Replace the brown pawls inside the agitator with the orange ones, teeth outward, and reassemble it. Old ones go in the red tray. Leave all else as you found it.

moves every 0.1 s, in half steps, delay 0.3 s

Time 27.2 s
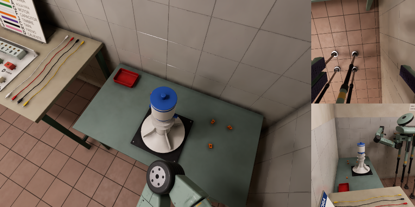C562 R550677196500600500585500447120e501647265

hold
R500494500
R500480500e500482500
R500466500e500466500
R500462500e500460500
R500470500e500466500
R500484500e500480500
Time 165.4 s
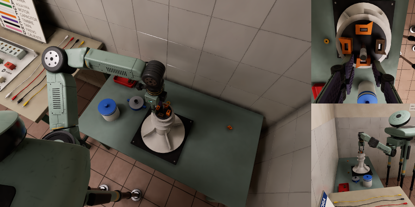C562 R492681344500600500458500409033e404623364

R490468492500586500500e510534518
R485478489500600500500e511540519
R484486487501602502500e508540519
R481490484501604502500e507534514
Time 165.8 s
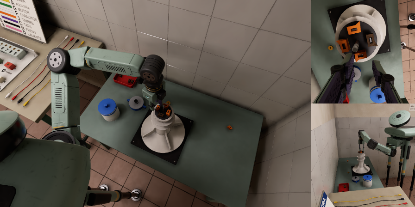C562 R491673344500600500431500427035e405628367

R481494484500604500500e496514505
R480496485500604500500e487498499
R480498485500600500500e490502500
R480500482501604502500e490500500
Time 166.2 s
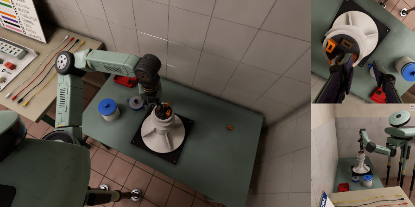C562 R488669340500600500400500496036e407636370

R482500481501604502500e488492496
R485498479500604500500e496500501
R493500478500602500500e500500500
R506502481498604501500e516502501
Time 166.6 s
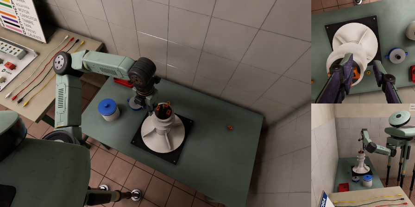C562 R483669337500600500426500567036e405636370

R518500488498602501500e526502502
R525500495500602500500e527498501
R525500497500602500500e530502501
R526500499500602500500e526498499
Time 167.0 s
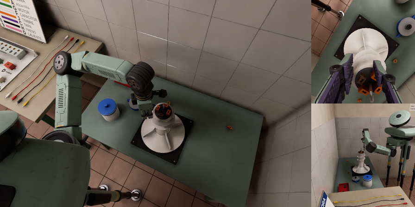C562 R483669333500600500494500600036e405636370

R527502501500604500500e526502499
R526504499502604499500e524504500
R526506499500602500500e519498499
R523510499500604500500e520504501
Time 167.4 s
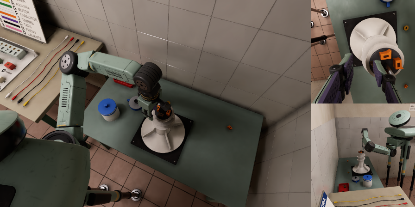C562 R489669332500600500565500576036e411636371

R522514500499604498500e514504500
R518526502499598498500e515516504
R514534500500588500500e508512504
R509540499502554499500e501506502
